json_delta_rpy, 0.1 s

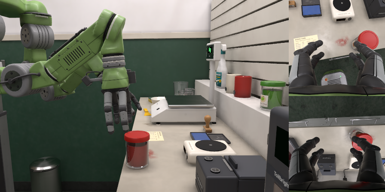R 525 -306 169, 9 -3 -100, 1 100 -3, 83, tips 18 -52 148, 18 47 148, -18 47 148, -18 -47 148. L 536 -63 144, 59 -17 -79, -20 -98 7, 80, tips 18 52 148, 18 -45 148, -18 -45 148, -18 45 148. Camera 606 -937 342, -3 99 -16, 100 2 -1

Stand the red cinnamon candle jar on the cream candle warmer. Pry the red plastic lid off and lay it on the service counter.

{"right": {"position": {"x": 3.8, "y": 10.4, "z": -1.9}, "grip": 0.83}, "left": {"position": {"x": -8.7, "y": -10.4, "z": -6.2}, "rotation": {"roll": -0.9, "pitch": -3.8, "yaw": -1.1}, "grip": 0.81}}
